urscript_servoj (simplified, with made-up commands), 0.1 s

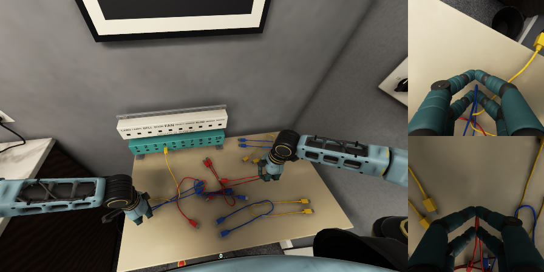R joints 52 75 -83 117 67 -69 -134, 366 -317 844, 0 -1 -100, -100 2 0, 0, tips 18 -6 130, 19 5 130, -19 5 131, -19 -5 131. L joints 83 53 -125 127 59 -61 -73, 307 183 825, 0 0 -100, 92 40 0, 0, tips 19 3 132, 19 -6 132, -19 -6 132, -19 4 132. Torso joints 754. Base. Camera 128 -13 1449, 62 -11 -77, -17 -99 0
right: servoj([0.9118, 1.3163, -1.4429, 2.0393, 1.1676, -1.2022, -2.3327])
right: rq_move(255)
right: set_thumb([0.018, -0.006, 0.130])
right: set_index([0.019, 0.005, 0.130])
right: set_middle([-0.019, 0.005, 0.131])
right: set_ring([-0.019, -0.005, 0.131])
left: servoj([1.4539, 0.9196, -2.1888, 2.2130, 1.0361, -1.0676, -1.2738])
left: rq_move(255)
left: set_thumb([0.019, 0.003, 0.132])
left: set_index([0.019, -0.006, 0.132])
left: set_middle([-0.019, -0.006, 0.132])
left: set_ring([-0.019, 0.004, 0.132])
set_torso([0.754])
set_base([0.000, 0.000, 0.0000])

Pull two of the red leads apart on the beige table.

right: set_thumb([0.019, 0.020, 0.113])
right: set_index([0.019, -0.032, 0.100])
right: set_middle([-0.019, -0.032, 0.101])
right: set_ring([-0.019, 0.033, 0.100])
left: set_thumb([0.019, -0.026, 0.112])
left: set_index([0.019, 0.035, 0.099])
left: set_middle([-0.019, 0.034, 0.099])
left: set_ring([-0.019, -0.035, 0.098])
set_base([0.000, 0.000, 0.0003])
